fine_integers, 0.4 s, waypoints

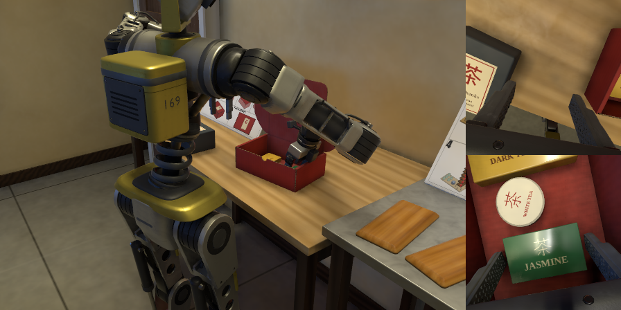R 439 -80 822, 3 34 -94, 100 -6 1, 99. L 431 229 958, 0 0 -100, -6 -100 0, 68. Base. Camera -640 -742 1461, 69 59 -42, 65 -76 -1
43892,-8016,82170,-21043,-19753,-3717,9907,43085,22857,95760,31393,-869,34,6814,0,0,0

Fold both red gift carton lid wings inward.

43457,-9848,91590,-21032,-19544,-3858,9907,48175,21598,99132,29274,-6525,644,6814,-2,0,3
